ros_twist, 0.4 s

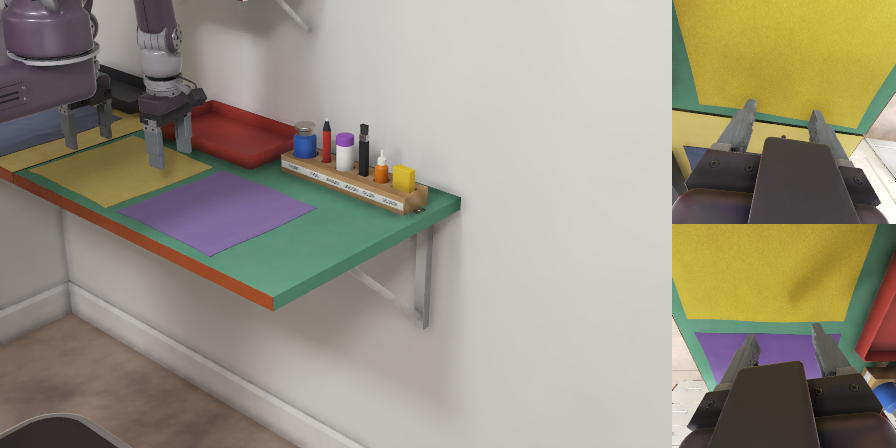R 363 -58 61, 3 1 -100, 98 20 3, 70. L 345 171 39, 0 0 -100, -100 2 0, 70. Base. Camera -727 -1430 767, 67 59 -44, 66 -75 0

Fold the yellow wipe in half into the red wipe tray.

right_twist: {linear: {x: -0.041, y: 0.058, z: -0.048}, angular: {x: -0.05, y: 0.07, z: -0.48}}
right_gripper: {position: 0.070}
left_twist: {linear: {x: 0.000, y: 0.001, z: 0.000}, angular: {x: 0.00, y: 0.00, z: 0.00}}
left_gripper: {position: 0.070}
cmd_vel: {linear: {x: 0.000, y: 0.000}, angular: {z: 0.000}}
